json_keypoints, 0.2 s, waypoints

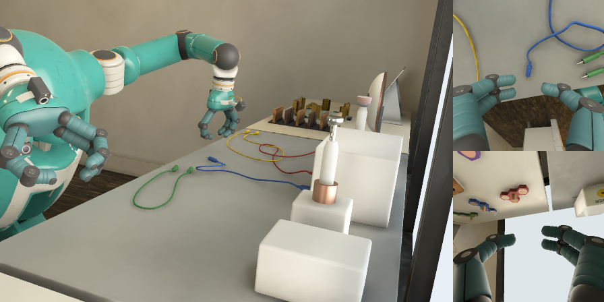R 510 -381 1003, 78 -25 -57, 30 95 1, 37, tips 0 -28 129, 12 27 130, -12 27 130. L 384 369 896, -9 12 -99, -37 -93 -7, 36, tips 0 27 130, 12 -26 130, -12 -26 131. Base. Camera 870 -803 1189, -35 90 -25, 92 38 8
{"right": {"points": [415.6, -351.2, 1071.4, 500.8, -408.0, 1002.6, 518.2, -353.6, 1002.9], "thumb": [0.0, -27.5, 129.4], "index": [11.5, 26.6, 130.4], "middle": [-11.5, 26.6, 130.4]}, "left": {"points": [395.1, 355.0, 1014.3, 373.4, 342.8, 893.6, 394.0, 395.1, 897.8], "thumb": [0.0, 27.4, 129.8], "index": [11.5, -26.1, 130.3], "middle": [-11.5, -26.2, 130.6]}, "base": [0.0, 0.0, 0.000]}

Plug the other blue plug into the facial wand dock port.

{"right": {"points": [415.6, -351.3, 1071.4, 500.8, -407.8, 1002.6, 518.1, -353.9, 1002.9], "thumb": [0.0, -27.3, 129.1], "index": [11.5, 26.4, 130.3], "middle": [-11.5, 26.4, 130.3]}, "left": {"points": [394.5, 355.2, 1009.0, 372.9, 343.6, 888.3, 393.7, 395.1, 892.5], "thumb": [0.0, 24.3, 129.8], "index": [11.5, -23.7, 130.3], "middle": [-11.5, -23.8, 130.6]}, "base": [-0.1, 0.1, -0.001]}
